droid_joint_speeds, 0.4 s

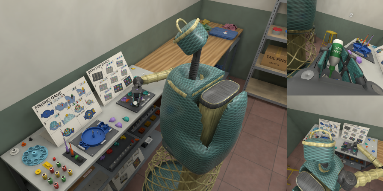R joints 60 42 98 115 -36 -62 94, 447 66 80, -69 70 -17, 71 70 -1, 29. Torso joints 623. Camera -512 903 1137, 57 -55 -61, -67 -74 3

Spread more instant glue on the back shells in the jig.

[0.00, 0.00, -0.01, -0.01, 0.00, 0.00, -0.01, 1.00, 0.000]
